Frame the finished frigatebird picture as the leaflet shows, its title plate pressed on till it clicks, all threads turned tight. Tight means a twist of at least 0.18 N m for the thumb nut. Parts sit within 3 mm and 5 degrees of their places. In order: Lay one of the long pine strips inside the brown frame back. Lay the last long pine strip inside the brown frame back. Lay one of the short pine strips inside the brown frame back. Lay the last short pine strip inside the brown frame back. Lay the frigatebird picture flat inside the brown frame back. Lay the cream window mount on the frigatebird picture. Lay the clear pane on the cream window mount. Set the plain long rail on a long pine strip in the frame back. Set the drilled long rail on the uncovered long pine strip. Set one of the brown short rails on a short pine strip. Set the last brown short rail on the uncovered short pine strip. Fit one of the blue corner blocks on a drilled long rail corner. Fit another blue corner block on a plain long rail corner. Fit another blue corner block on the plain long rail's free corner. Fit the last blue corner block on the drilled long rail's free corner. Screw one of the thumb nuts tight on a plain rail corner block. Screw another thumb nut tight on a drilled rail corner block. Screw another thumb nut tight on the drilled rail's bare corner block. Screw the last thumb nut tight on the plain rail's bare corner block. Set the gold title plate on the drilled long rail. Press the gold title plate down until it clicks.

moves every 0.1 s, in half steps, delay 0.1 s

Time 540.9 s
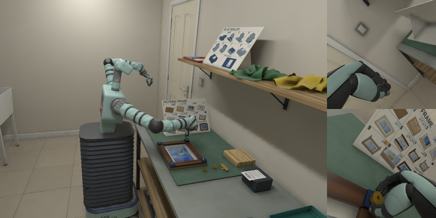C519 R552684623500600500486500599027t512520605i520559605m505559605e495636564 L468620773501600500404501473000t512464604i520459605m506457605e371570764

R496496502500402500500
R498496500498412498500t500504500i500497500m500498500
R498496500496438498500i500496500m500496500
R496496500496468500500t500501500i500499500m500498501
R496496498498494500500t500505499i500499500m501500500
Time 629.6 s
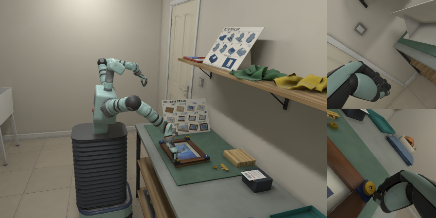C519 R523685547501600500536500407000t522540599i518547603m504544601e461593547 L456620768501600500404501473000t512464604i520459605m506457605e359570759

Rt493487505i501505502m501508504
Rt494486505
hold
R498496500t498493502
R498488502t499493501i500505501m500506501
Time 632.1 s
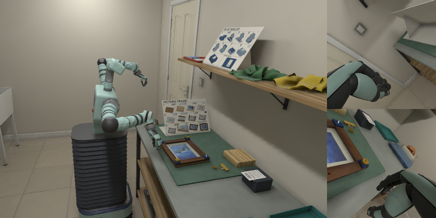C519 R495671559500600500559500419036t512515605i520563606m505563605e430621523 L455620767501600500404501473000t512464604i520459605m506457605e359570759

hold
R498498500
R500500502
hold
R498498500
hold
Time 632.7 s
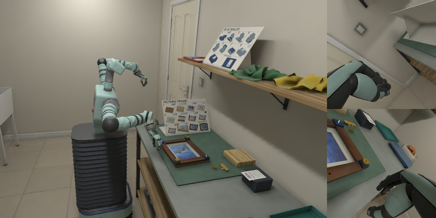C519 R495671559500600500559500419036t512515605i520563606m505563605e430620523 L455620767501600500404501473000t512464604i520459605m506457605e359570759

hold
B500503500
B500511500
B500523500
B500535500
B500545500
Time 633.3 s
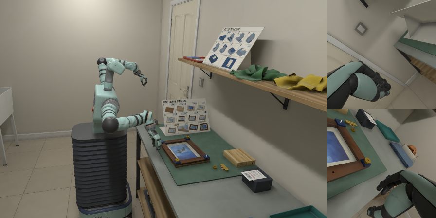C519 R493672564500600501559501419036t512515605i520563606m505563605e428620532 L454619772501600501404501473000t512464604i520459605m506457605e356570768

B500553501
B500559501
B500563500
B500564500
B500563500
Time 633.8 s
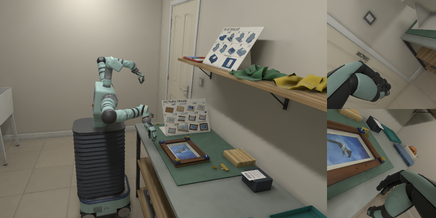C519 R484671596500600500559500419036t512515605i520563606m505563605e418620563 L444620804501600500404501473000t512464604i520459605m506457605e346570798

B500558500
B500552500
B500544501
B500534501
B500522500
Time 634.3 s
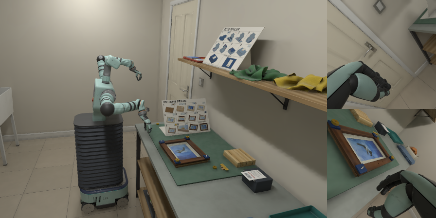C519 R475671624500600499559499419036t512515605i520563606m505563605e410621588 L435620832501600500404501473000t512464604i520459605m506457605e338569823

B500510500
hold
hold
hold
hold
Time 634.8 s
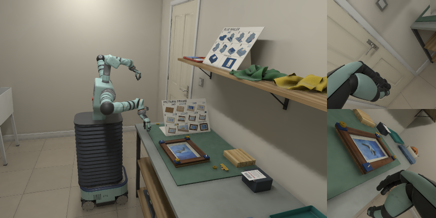C519 R474671626500600500559500419036t512515605i520563606m505563605e410620591 L434619834501600500404501473000t512464604i520459605m506457605e337570826

hold
hold
Re498518498
Re502534500
R500500504500496500500
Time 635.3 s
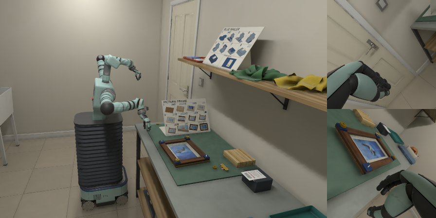C519 R474671627500600500559500419036t512515605i520563606m505563605e409624591 L434620835501600500404501473000t512464604i520459605m506457605e337570826

R504500522500486500500
R505502542500476500500
R511502556500468500500
R513502562500464500500
R513504564502462500500
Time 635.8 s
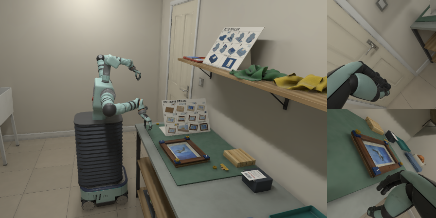C519 R476672637500600499574500433036t512515605i520563606m505563605e416622592 L434620835501600500404501473000t512464604i520459605m506457605e337569826

R513504566502462500500
R513504566502462500500
R513502566502462500500e540510515
R513504566502462500500e536546513 Le500504500
R515504566502462500500
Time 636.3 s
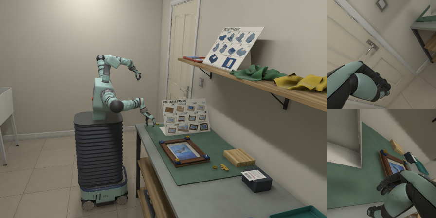C519 R480674654500600499593500463036t512515605i520563606m505563605e427622597 L434620835501600500404501473000t512464604i520459605m506457605e337570826

R515504566502462500500
R513504564502462498500
R513504564502462498500
R513504566500462500500
R513504566500462500500
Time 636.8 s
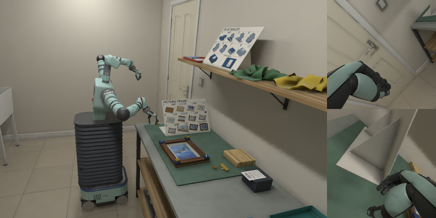C519 R485676672500600499600500498036t512515605i520563606m505563605e437638603 L434620835501600500404501473000t512464604i520459605m506457605e337570826

R513504564502462500500
R513504562502462500500
R513504564502462500500
R513504564502462500500
R513504564502462498500e527540544
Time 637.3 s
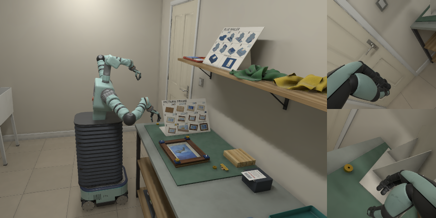C519 R489678691500600499594501534036t512515605i520563606m505563605e446649613 L434620835501600500404501473000t512464604i520459605m506457605e337570826

R513504562500462498500e525536546
R513504562500462500500
R513502562502464500500
R511504558502466500500
R509502548502472500500
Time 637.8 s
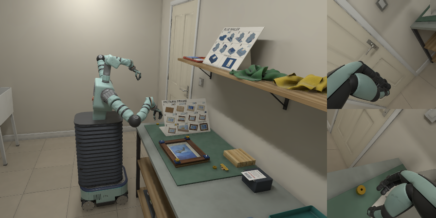C519 R493680708500600500576500565036t512515605i520563606m505563605e454656626 L434620835501600500404501473000t512464604i520459605m506457605e337569826

R506500532502480498500
R502498514
R500498502500498500500
R498498498
hold
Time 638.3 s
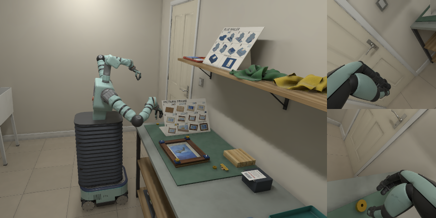C519 R495681714500600500568500574036t512515605i520563606m505563605e455657630 L434620835501600500404501473000t512464604i520459605m506457605e337569826

hold
hold
R498496496
hold
hold
R498520498
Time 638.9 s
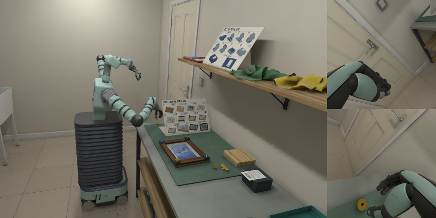C519 R495681714500600500568500573036t512515605i520563606m505563605e455657629 L434620835501600500404501473000t512464604i520459605m506457605e337569826

R498542500
R498548500
R498546500
R498540498
R498532498
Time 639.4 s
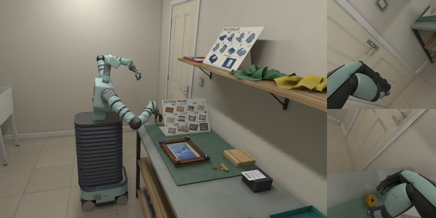C519 R494693714500600500568500573036t512515605i520563606m505563605e451663630 L434620835501600500404501473000t512464604i520459605m506457605e337569826

R498518498e490520504
R498504500e494512504
hold
hold
Rt500506500i500496500m500497500
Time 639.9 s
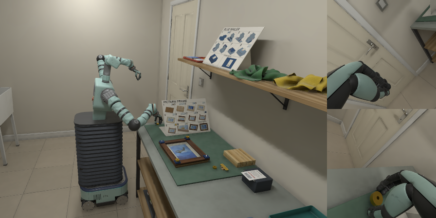C519 R494696714500600500568500573036t512515605i520563606m505563605e450666630 L434620835501600500404501473000t512464604i520459605m506457605e337569826

Rt500508500i500494500m500495500
hold
Rt500507499i500494499m500495500
Rm500495500
Rt501505499m500499500
Rt501508498i500496499m500498499
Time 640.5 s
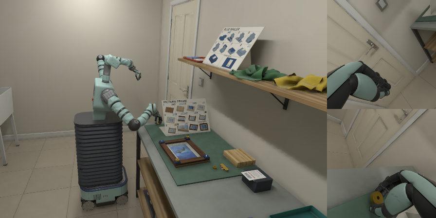C519 R494696714500600500568500573022t512522605i520556605m505556605e450666630 L434620835501600500404501473000t512464604i520459605m506457605e337569826

Rt501512497i500495499m500498498
hold
Ri499494499m500497499
Ri499493498
Rt502509498
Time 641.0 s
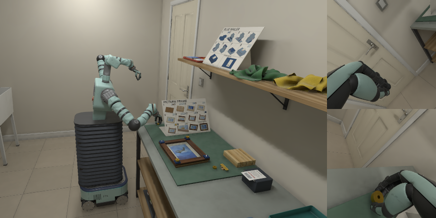C519 R494696714500600500568500573019t512524604i520556605m505556604e450666630 L434620835501600500404501473000t512464604i520459605m506457605e337569826

hold
R498492500
R498468500
R496438498t502508498i499495499m500498499
R486414494500498500500t501506499i499496499m500499500
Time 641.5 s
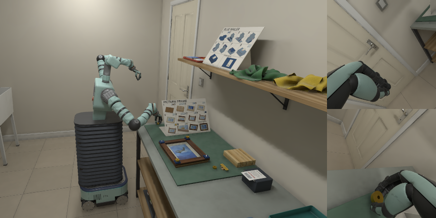C519 R494691714500600500568500573019t512524604i521555605m505555604e452662630 L434620835501600500404501473000t512464604i520459605m506457605e337569826

R472404486500494500500i499495499
R446422473500490500500t501508498m500498499
R423450459500484500500t501509498i499494499m500497499
R423470435500478500500t502510497e451470425
R441482415500472502500i498492498m500496499e429472415
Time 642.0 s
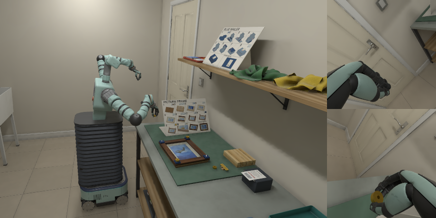C519 R482673707501600500560499580019t512524604i520556605m505556604e449649617 L434620835501600500404501473000t512464604i520459605m506457605e337570826

R477494404500468502500t502510497e421472421
R512500396500468502500e423476435
R530504394500468502500e435486453
R534504394498468500500e450494469
R536506395498468500500e464498479
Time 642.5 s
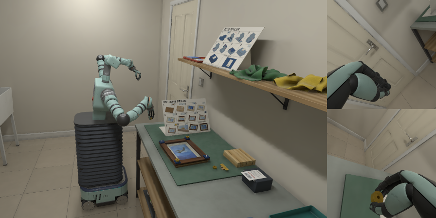C519 R481672680500600501535499594019t513524604i520556605m505555604e430645601 L434620835501600500404501473000t512464604i520459605m506457605e337570826

R536504395498468500500e478498488
R536504395498468500500e490496494
R536504393498468500500e500492498
R536504393498468500500t500510498m500497499
R534504394498468500500
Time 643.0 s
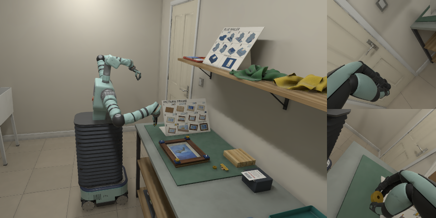C519 R491674652500600501505499600019t513524604i520556605m505555604e428643599 L434619835501600500404501473000t512464604i520459605m506457605e337570826

R534504394498468500500
R536504395498468500500
R536504395498468498500
R531504398498470498500
R525502416498474500500
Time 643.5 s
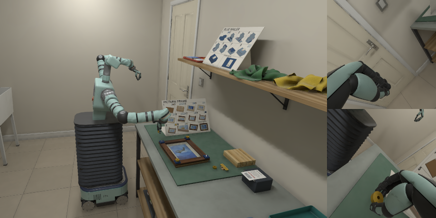C519 R501676623500600501475499597019t512523605i520555605m505555604e439638604 L434620835501600500404501473000t512464604i520459605m506457605e337570826

R519500438496480500500
R508500468
R500498490
hold
hold
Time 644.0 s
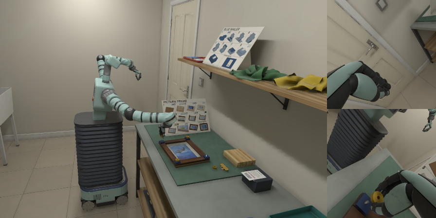C519 R504676612500600500465500593019t512523605i520555605m505555604e446636609 L434620835501600500404501473000t512464604i520459605m506457605e337570826

hold
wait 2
R498496502
hold
hold
R498512504
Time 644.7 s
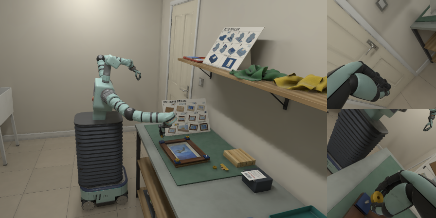C519 R505676612500600500465500594019t512523605i520555605m505555604e446636609 L434620835501600500404501473000t512464604i520459605m506457605e337570826

R498526504498500502500
R498524502
R498514502
R496506502
R496504500
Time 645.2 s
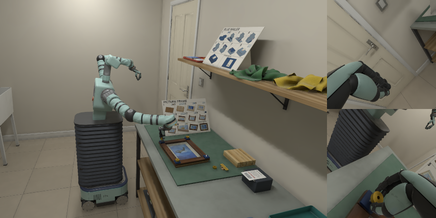C519 R505682613499600499465500594019t512523605i520555605m505555604e446639610 L434620835501600500404501473000t512464604i520459605m506457605e337570826

R498500500
R500498502
R498500504
R494498502t501507498i499494498m500499500
R494498500t501508498
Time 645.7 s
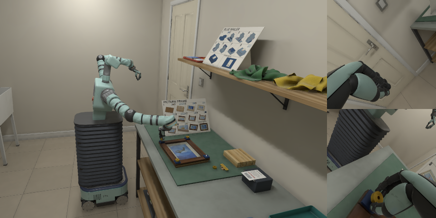C519 R504683613499600499465501594019t512523605i520555605m505555605e446639610 L434620835501600500404501473000t512464604i520459605m506457605e337570826

R496498498
R500498498
R502496500
R500498502
hold
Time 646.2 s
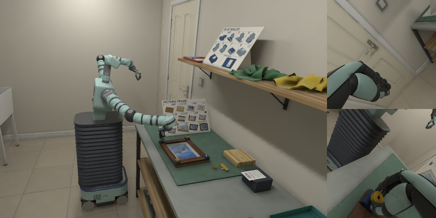C519 R505683613499600499465501594020t512524604i520556605m505556605e447639611 L434620835501600500404501473000t512464604i520459605m506457605e337570826

R496498502t501507498
hold
hold
R498496500
hold
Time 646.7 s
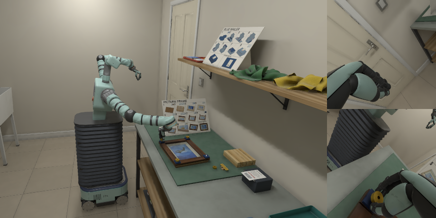C519 R504684613499600499465501593020t512523604i520555605m505556605e447640610 L434620835501600500404501473000t512464604i520459605m506457605e337570826

hold
hold
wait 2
R496494502
hold
hold
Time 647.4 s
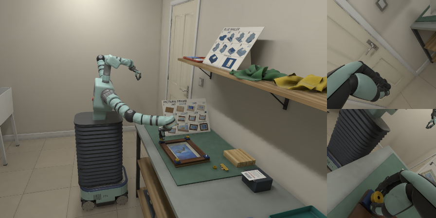C519 R504683613499600499465501594020t512523604i520555605m505556605e446639610 L434620835501600500404501473000t512464604i520459605m506457605e337570826

hold
R498500500502498498500
R498502502
R496500502
hold
hold
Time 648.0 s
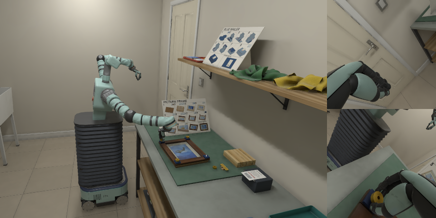C519 R504684613500600500464500593020t512523604i520555605m505555605e446640610 L434619835501600500404501473000t512464604i520459605m506457605e337570826

R498496502500508498500
R498496502500520498500
R498496500500542500500
R498496500500564500500e446520467
R496496502500584500500
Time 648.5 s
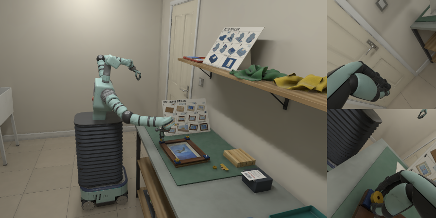C519 R504684613500600500494500600020t512523604i520555605m505555605e439642605 L434620835501600500404501473000t512464604i520459605m506457605e337570826

R496496502502598500500
R498496500502604498500
R498496500500604498500t504509498m500498499
R498496502500604500500t504510498i499494499m500497499
R498496502500606498500
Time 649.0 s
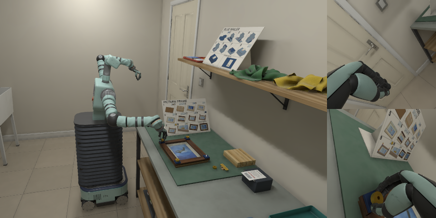C519 R504684612499600499578501562019t511523604i520555605m505555605e415640594 L434619835501600500404501473000t512464604i520459605m506457605e337570826

R498496502500606498500m500498499e462448481
R496498504502604498500i499493498
R498498504502604498500
R498498504500604500500
R498496504500606500500
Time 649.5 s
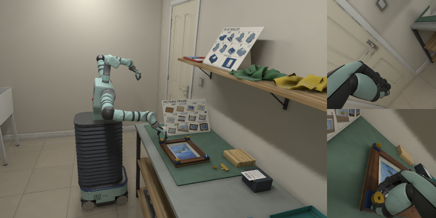C519 R504684613500600501595500469019t511524604i520555605m505555604e414628592 L434619835501600500404501473000t512464604i520459605m506457605e337569826

R498496502500606500500e570476523 Le500500498
R498496498498600500500
R498494498498588502500
R498494500498560502500
R498496500498532502500t504507499i499495499
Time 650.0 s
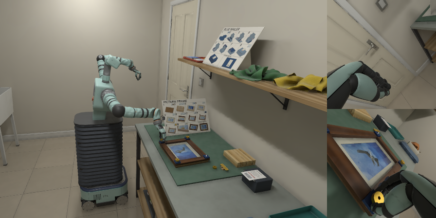C519 R504684613501600501542501409019t511524604i520555605m505555604e429627597 L434620835501600500404501473000t512464604i520459605m506457605e337569826

R498496498498508500500t501502500i500498500m500499500
R498496498498486500500t500499500i500501500m500501500
R496496498500460502500t500499500m500502500e474486488
R496496500500436502500t500499500i500502500m500503500
R498498500500416500500t500498500i500502500e444474477 Le502500500
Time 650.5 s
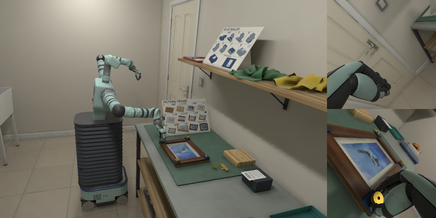C519 R504684613500600500562500422023t511522605i520557605m505557605e425624595 L434620835501600500404501473000t512464604i520459605m506457605e337569826

R498498502500400500500
R498496500500396500500m500499500
R498496496500396498500i500501500m500499500
R498496496500396498500m500500501e466538492
R498496498500396498500m500501500
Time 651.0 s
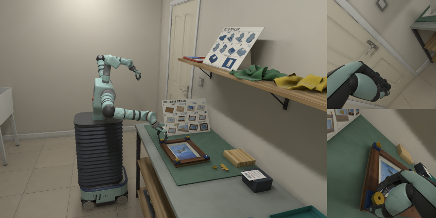C519 R504684613499600500600501506025t511520605i520559606m505558605e411628591 L434619835501600500404501473000t512464604i520459605m506457605e337569826

R500498498500394500500t501499500m500501500
R500498500500392500500
R498496504502394498500
R498496504500394498500
R498496502500394500500
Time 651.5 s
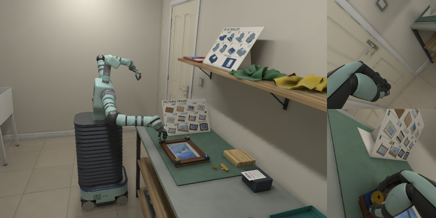C519 R504685613500600500549500587027t512519605i520559606m505559605e423640596 L434619835501600500404501473000t512464604i520459605m506457605e337569826

R498494502500396500500
R496494502498402500500
R496494500496412500500t501504500i500496500m500498501
R498494500496440500500t501504499i500498499m500499500
R496492500498468500500t501508498i500496499m500497499
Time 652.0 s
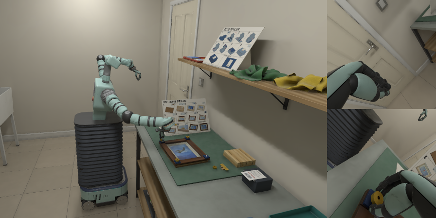C519 R505684613501600501470499595023t513521605i520557605m505558605e444640609 L434620835501600500404501473000t512464604i520459605m506457605e337569825

R494494500498494502500t500501500i500499500m500499500
R496496500498516502500t500504500i500497500m500498500
R496496500498542500500t501508498i500496499m500497499
R496496500500564500500t502510498i499495499m500496499
R496496500500584500500t503510498i499495499m500496499
